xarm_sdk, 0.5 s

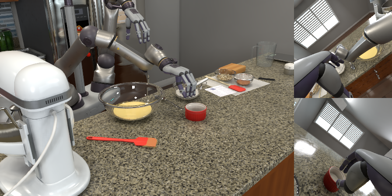R 739 -142 91, 41 -17 -90, 83 -33 44, 28, tips 16 29 136, 24 74 138, 5 74 138, -14 74 134. L 392 -2 276, 0 0 -100, -93 37 0, 106, tips 17 12 136, 28 -115 137, 5 -116 138, -18 -116 134. Camera 1148 -1169 542, -47 79 -39, 87 50 -4
right.set_servo_cartesian([739.2, -141.5, 90.6, 153.8, 0.4, 68.1])
right.set_gripper_position(228)
right.move_thumb(16.4, 28.8, 136.4)
right.move_index(24.5, 73.5, 137.8)
right.move_middle(5.5, 73.9, 137.8)
right.move_ring(-13.8, 73.9, 133.7)
left.set_servo_cartesian([392.2, -2.2, 275.8, 180.0, 0.0, -111.6])
left.set_gripper_position(850)
left.move_thumb(16.6, 12.1, 135.8)
left.move_index(28.4, -114.9, 137.3)
left.move_middle(5.5, -115.6, 137.8)
left.move_ring(-17.6, -116.0, 133.8)

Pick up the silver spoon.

right.set_servo_cartesian([740.3, -143.3, 81.8, 153.6, 0.1, 68.4])
right.set_gripper_position(233)
right.move_thumb(16.8, 29.1, 136.6)
right.move_index(24.7, 73.6, 137.5)
right.move_middle(5.5, 73.1, 137.7)
right.move_ring(-14.1, 73.8, 133.6)
